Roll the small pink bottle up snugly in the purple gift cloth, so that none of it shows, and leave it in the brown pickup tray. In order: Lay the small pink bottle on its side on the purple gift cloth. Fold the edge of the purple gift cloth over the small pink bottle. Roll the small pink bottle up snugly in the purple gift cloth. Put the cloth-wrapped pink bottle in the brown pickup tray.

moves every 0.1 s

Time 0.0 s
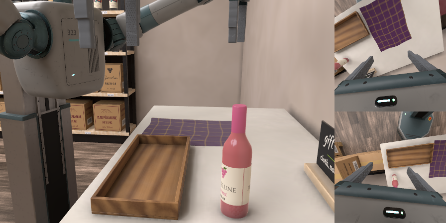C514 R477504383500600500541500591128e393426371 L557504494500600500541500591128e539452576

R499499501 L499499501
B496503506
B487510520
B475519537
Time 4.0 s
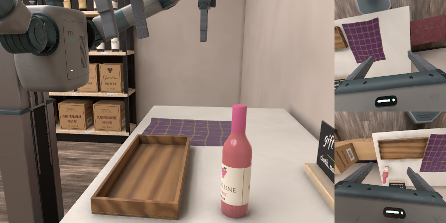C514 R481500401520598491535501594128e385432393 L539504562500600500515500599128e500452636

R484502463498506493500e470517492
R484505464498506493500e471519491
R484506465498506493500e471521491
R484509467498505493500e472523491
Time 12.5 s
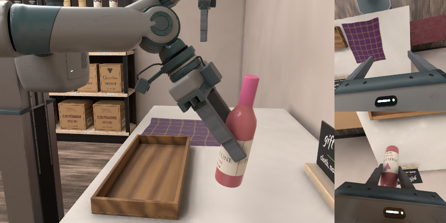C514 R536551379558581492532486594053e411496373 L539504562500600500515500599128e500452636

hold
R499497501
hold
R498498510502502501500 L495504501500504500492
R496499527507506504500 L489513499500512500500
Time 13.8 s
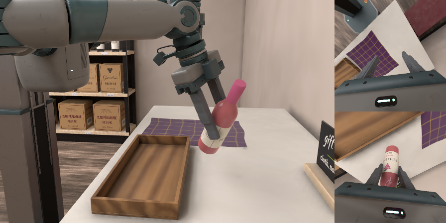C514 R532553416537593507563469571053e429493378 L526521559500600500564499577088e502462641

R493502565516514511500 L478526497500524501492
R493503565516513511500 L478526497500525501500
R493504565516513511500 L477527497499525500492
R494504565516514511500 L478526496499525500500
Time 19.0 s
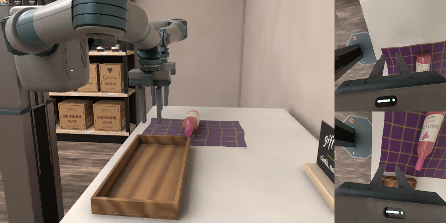C514 R486570487502600504599499483040e467486403 L493570547500600500599500484039e513491628

R484535494 L494536496
R493532498 L497529499
R497526500499500501500 L498523500
R498518500 L499516500
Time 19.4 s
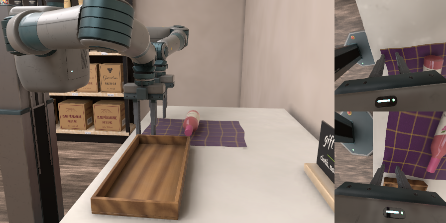C514 R483581485500600500599500483040e469494404 L491581546500600500599500484039e514499627

hold
hold
hold
hold
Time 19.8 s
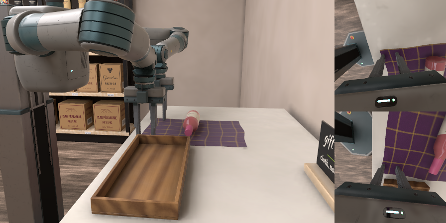C514 R483583485500600500599500483040e470495404 L491583546500600500599500483039e514500626

R502502500500500500497 L502502500500500500497
R504502500500500500490 L504501500500500500490
R507502499500500500490e501498501 L507501499500500500490
R508502499500500500490 L508501499500500500490
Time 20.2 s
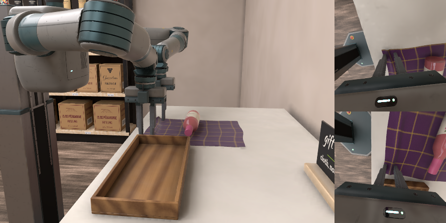C514 R484583485500600500599500483027e470495404 L492583546500600500599500483027e514500626

R508502499500500500490 L508501499500500500490
R507502499500500500490 L507501500500500499490
R506502499500500499492 L506501500500500499492
R505502499500500499495 L505501500500500500495
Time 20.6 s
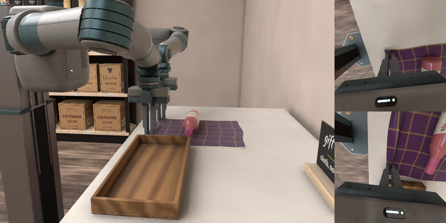C514 R486583485500600500599500483009e470494405 L495583545500600500599500483008e514500626

R504502499 L504501500500500500500
R503501499 L504500500
R503493499 L504492500
R504484499 L504484500
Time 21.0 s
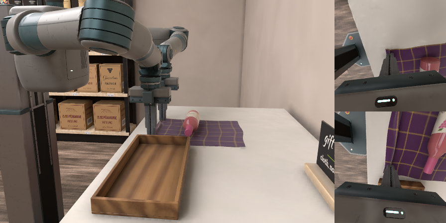C514 R487583484500600500599500483002e470494405 L496583545500600500599500483002e514500627

R504477500 L504476500
R502475500 L503475500
R501482500 L501482500
R500490500 L500490500
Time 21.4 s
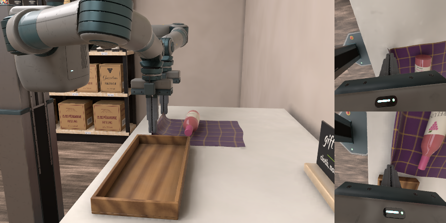C514 R489576484500600500599500483002e469489404 L498575545500600500599500483002e514495627

hold
hold
hold
hold
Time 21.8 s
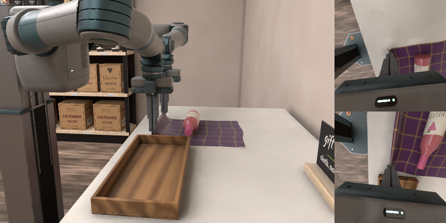C514 R489575484500600500599500483002e469489404 L498575545500600500599500483002e514494627

R506489500 L507488499
R514477498 L516476498
R524466497e500478504 L525464497
R530462495e500475505 L530459496
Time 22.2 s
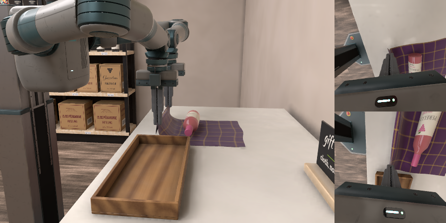C514 R494567483500600500599500483002e468485404 L504567544500600500599500483002e513490628

R538464494 L538462494
R543470493 L545469493e500483493
R548482492 L551481491e502491489
R551494492 L553492491e503496488
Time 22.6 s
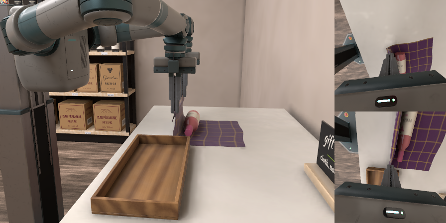C514 R509559481500600500599500483002e469479406 L519557541499600500599501483002e513484626

R548508493 L550507492
R543519494 L545519494
R534527494 L535529495
R527531495 L526534496
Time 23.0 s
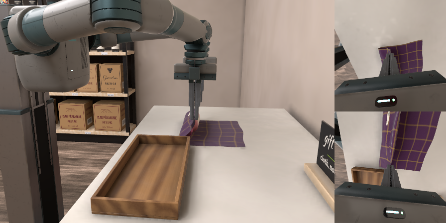C514 R524565478500600500599500483002e474483410 L534564539499600500599501483002e515487622

R519531497 L519535497
R513530498 L514533498
R507527499 L508529499
R503524500500500500505 L503525500500500499505
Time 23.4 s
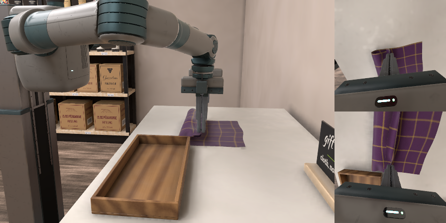C514 R528575477500600500599500483002e476490412 L538575538499600500599501483002e515494619

R502516499 L502516500
R504508500500500500522 L504508500500500499520
R506501499 L506502499
R507497499 L507497499
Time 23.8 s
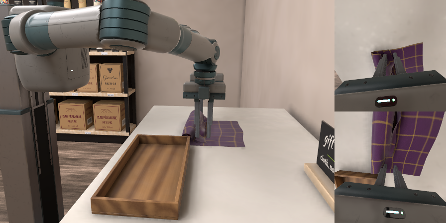C514 R530578477500600500599500483024e477492413 L540578538500600500599500483024e516497619

R505485499 L506481500501503498500e501487494
R504471500500500499504 L505464501503506495500e501474492
R504457497e498477500 L503454500506510492500
R504450491500500500522e496473499 L500456499508513489500
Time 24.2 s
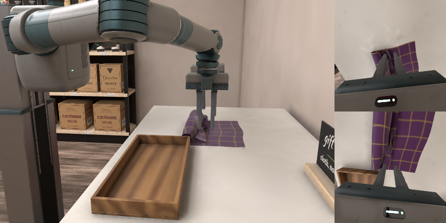C514 R532569476500600500599500483042e477488413 L542567538506600504597495476024e516490617

R508456478 L497467497509515487500
R513466464500500500524 L496479497510516486500
R517477454 L494489496511517486500
R518482449499500500515 L494493495511517486503
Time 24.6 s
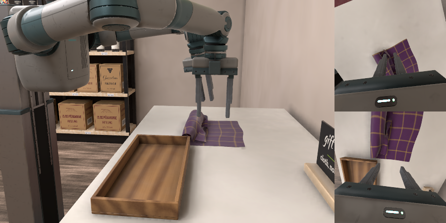C514 R537558464500600500599500483088e473482409 L541560536524596512589484457026e516481612

R516486452 L492496494511517486500
R513488460 L493496495510517485500
R508492474 L492496495510517485500
R504495488 L492496495510517486500
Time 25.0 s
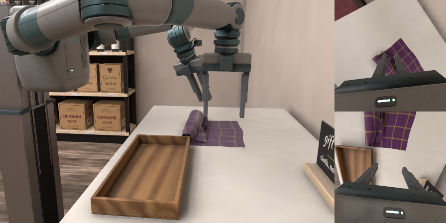C514 R541554452500600500599500483090e470481406 L539559534543589517574476438027e516477606

L492496494510518486500
L492496493510518486503
R499499501500500500500 L492496493510517486500
L491497492510517485506
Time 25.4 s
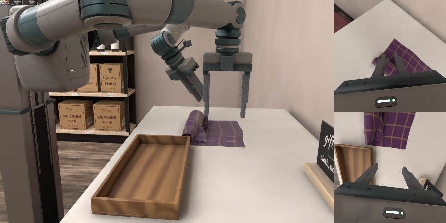C514 R541554451500600500599500483090e469481406 L536558532560578516556473421033e516475598

L490497492511517485500
L490498491511517485505
L489499491511517486500
L489500491510517486506
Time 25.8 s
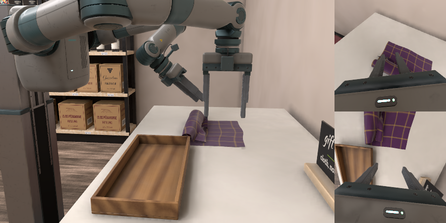C514 R541554451500600500599500483090e469481406 L533558528576564511534476409044e515473588

L488500490510517486500
L487501490510517486505e495500466
L486501489510517486500
L486502489510517486506
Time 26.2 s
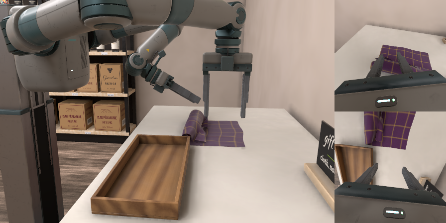C514 R541554451500600500599500483090e469481406 L529558525587550502511484402055e513473577

L486501488510517485500
L485502488510517485505
L486502489510516486500
L486502490509514488500
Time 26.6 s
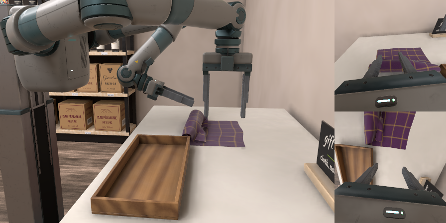C514 R541554451500600500599500483090e469481406 L525559520593535489490495401060e511476564

L491500493506510492500
hold
L498499500
hold
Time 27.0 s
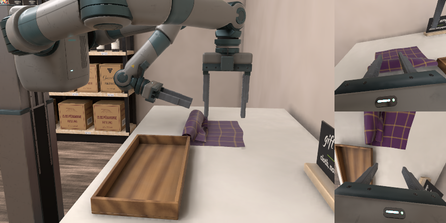C514 R541554451500600500599500483090e469481406 L523560519594531484483500401060e509477559

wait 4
L499499502
hold
hold
hold
L504509501
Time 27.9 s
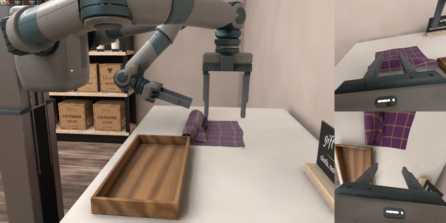C514 R541554451500600500599500483090e469481406 L523560519594531484483500401060e509477559

L509518500
L509523500
L507520499
L513514498
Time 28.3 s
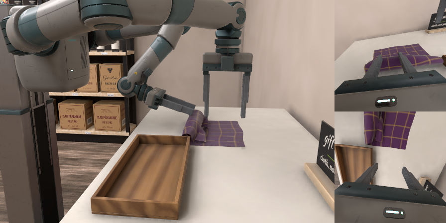C514 R541554451500600500599500483090e469481406 L526567519594531484483500401060e510482559

L524507496
L536507496e508500523
L544510494e511505531
L549512494e513514538
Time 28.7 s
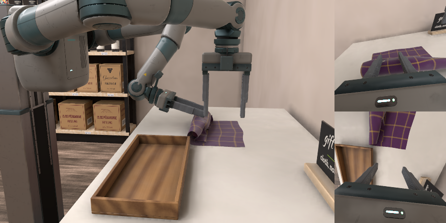C514 R541554451500600500599500483090e470481406 L538568516594529484484500401060e512482564

L549512494e513521541
L548512494e513529545
L548513494e511533543
Re502501502 L549514494e509536540
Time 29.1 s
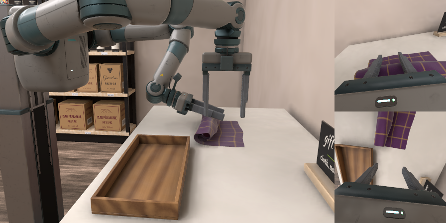C514 R541554451500600500599500483090e470481406 L555570513594530485484500401060e516489577

Re502500502 L550514494e506539536
L549514494e504540533
L547510495e502538528
L537495497e501519519
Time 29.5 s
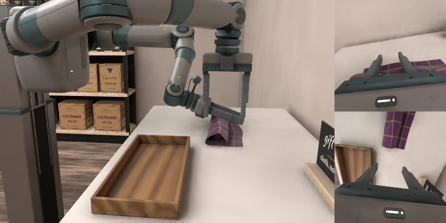C514 R541554451500600500599500483090e469481406 L572573511593532485484500401060e517500588

L523478499e501499514
L496467502e501484511
L469467506
L448475509
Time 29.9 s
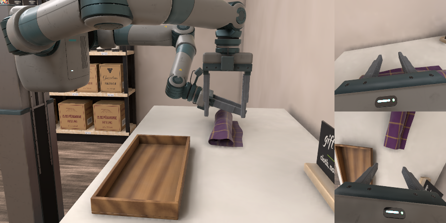C514 R541554451500600500599500483090e469481406 L570564511594531484483500401060e518497592

L441482511
L443487511
L450489509
L466493507
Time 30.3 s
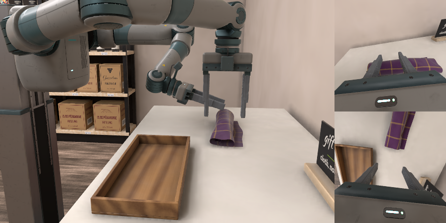C514 R541554451500600500599500483090e469481406 L551560514594531483483500402060e518496593

L482496504
hold
hold
hold
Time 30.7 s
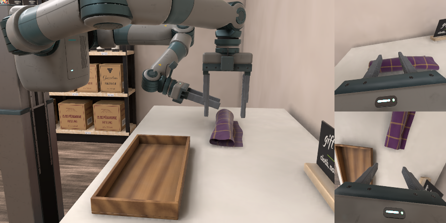C514 R541554451500600500599500483090e469481406 L549560515594531484483500401060e518497592

hold
hold
hold
hold
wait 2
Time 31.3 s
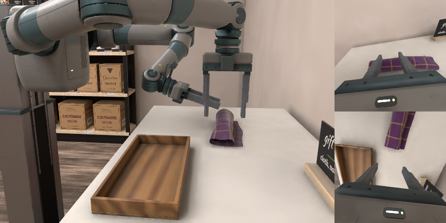C514 R541554451500600500599500483090e469481406 L549560515594531484483500401060e518497592

L507508500e500502497
Re502502502 L514517498e500508498
L515522498
L512521499
